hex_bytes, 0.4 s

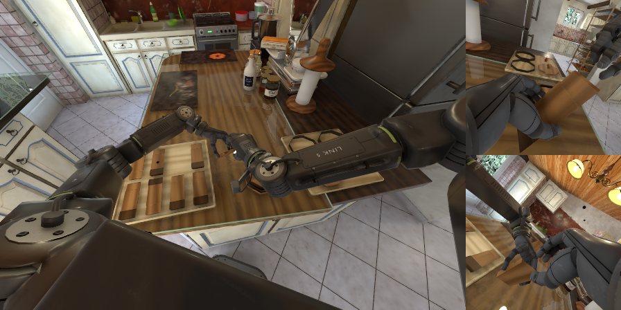R 0 386 321, -24 84 49, -37 -55 75, 24, tips 13 21 104, 20 58 105, 5 58 105, -8 34 56, -18 33 50. L -28 474 381, 36 55 -75, -90 0 -43, 49, tips 13 -7 105, 18 -69 105, 3 -69 105, -10 -71 102, -23 -65 92. Base. Head 18 52. Camera 612, 0 79 61, 100 0 0

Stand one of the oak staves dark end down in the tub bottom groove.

7ED80E8987FD8127FAB258008008008008008008008008008008008008008008008048038038008008009198167F47FA800800800800800800800800800800800800800800800800800
